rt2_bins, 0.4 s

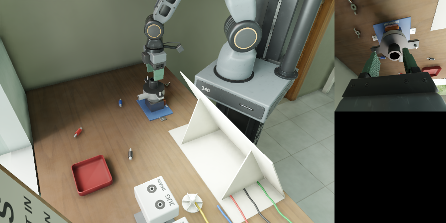R 253 -245 170, 0 -1 -100, 42 91 -1, 56. Base. Camera 904 331 722, -59 -47 -66, -62 78 1

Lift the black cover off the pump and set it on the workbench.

0 138 132 102 128 128 128 102 128 128 128
